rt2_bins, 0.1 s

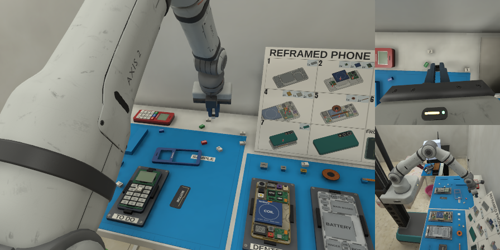R 758 1 63, 38 5 -92, 12 -99 -1, 10. Camera 0 -168 518, 80 27 -54, 29 -96 -6

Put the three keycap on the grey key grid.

0 111 133 128 128 128 150 237
